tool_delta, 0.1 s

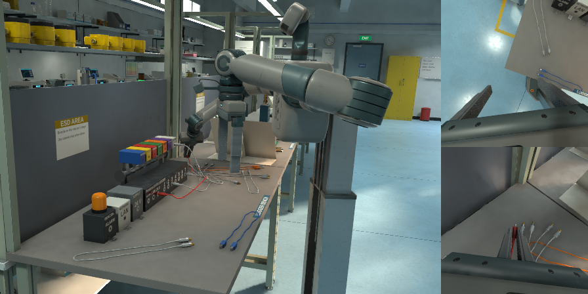R -174 517 2210, -21 82 54, 93 0 36, 13. L 30 256 1035, 0 100 0, -22 0 97, 128. Base. Camera 1405, 1 21 98, 100 -4 0

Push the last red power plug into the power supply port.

R511497488501496499488 L500500500500500500500 B500500500
